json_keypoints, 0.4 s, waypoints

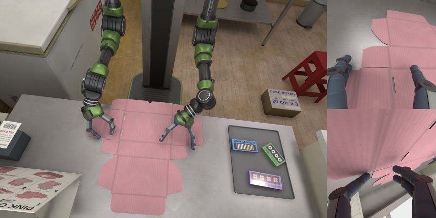R 653 -188 807, 56 48 -68, -34 88 33, 50, tips 0 -34 145, 12 33 147, -12 33 147. L 657 149 808, 70 -12 -70, -8 -99 9, 126, tips 0 75 145, 12 -74 147, -12 -74 147. Base. Camera 984 46 1624, -52 2 -85, -9 99 8
{"right": {"points": [585.3, -245.4, 888.0, 664.8, -218.7, 795.3, 640.8, -157.5, 818.5], "thumb": [0.0, -34.0, 145.1], "index": [11.5, 32.8, 146.7], "middle": [-11.5, 32.8, 146.7]}, "left": {"points": [572.6, 163.4, 892.3, 651.2, 76.4, 814.9, 663.0, 221.4, 801.6], "thumb": [0.0, 75.2, 145.4], "index": [11.5, -74.1, 146.5], "middle": [-11.5, -74.2, 146.5]}, "base": [0.0, 0.0, 0.000]}

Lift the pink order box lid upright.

{"right": {"points": [521.4, -247.3, 885.5, 601.1, -221.9, 792.4, 577.9, -159.3, 816.7], "thumb": [0.0, -35.0, 145.4], "index": [11.5, 32.1, 146.3], "middle": [-11.5, 32.1, 146.3]}, "left": {"points": [517.4, 162.2, 892.2, 593.9, 73.1, 815.1, 608.3, 217.8, 800.7], "middle": [-11.5, -74.1, 146.5]}, "base": [0.4, 0.1, 0.000]}
